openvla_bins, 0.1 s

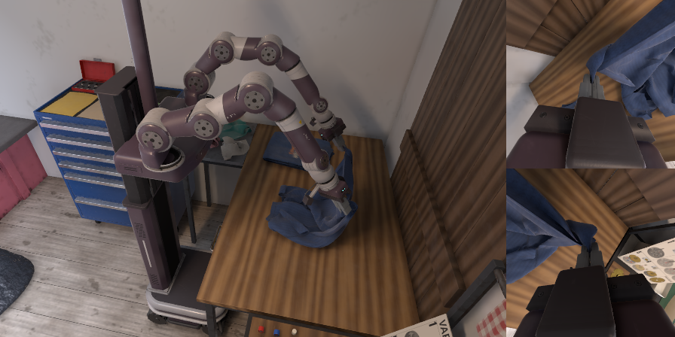R 302 134 1056, 53 71 47, 52 16 -84, 6. L 367 -88 1329, 54 72 44, -76 64 -12, 4. Base. Camera 1865, 3 -77 -64

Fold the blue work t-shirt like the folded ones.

127 135 133 128 128 128 17 128 134 133 128 128 128 0 128 128 128
